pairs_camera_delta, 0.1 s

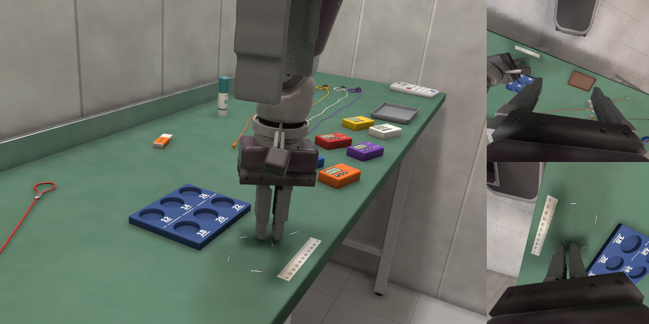R 35 88 626, -7 92 38, -99 -4 -10, 12. L 26 -66 330, -7 93 37, -31 33 -89, 94. Camera 330, 7 -93 -37

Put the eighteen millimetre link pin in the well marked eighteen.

R: position x=+0 y=+4 z=+2 rotation rx=-0.1 ry=-0.1 rz=+0.3 | L: position x=+0 y=+0 z=+0 rotation rx=+0.1 ry=+0.0 rz=+0.0
